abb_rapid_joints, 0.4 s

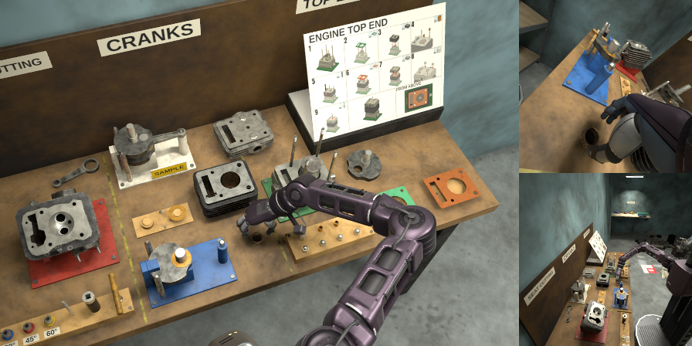R joints 98 79 -118 103 115 -41 -47, 435 -300 45, 0 0 -100, 57 82 0, 44, tips 13 11 104, 20 67 105, 5 68 105, -8 34 55, -18 33 50. Torso joints 582. Base. Camera -32 85 1210, 43 -35 -83, -58 -81 4
MoveAbsJ [98.4,79.0,-117.9,103.2,115.1,-41.3,-47.2], vmax, fine, tool0;
g_MoveTo 44.0;
Set_thumb [12.6,11.0,104.4];
Set_index [19.6,67.3,105.4];
Set_middle [5.2,67.8,105.5];
Set_ring [-8.5,33.5,55.4];
Set_little [-18.1,32.7,49.8];
Set_torso [582.1];
Set_base [0.0,0.0,0.0];

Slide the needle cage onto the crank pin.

MoveAbsJ [96.8,78.3,-118.6,102.6,115.2,-38.9,-48.2], vmax, fine, tool0;
g_MoveTo 44.2;
Set_thumb [12.7,10.8,104.4];
Set_index [19.4,67.4,105.4];
Set_middle [5.2,67.9,105.4];
Set_ring [-8.5,33.6,55.6];
Set_little [-17.9,32.7,49.8];
Set_base [0.2,-0.2,0.0];
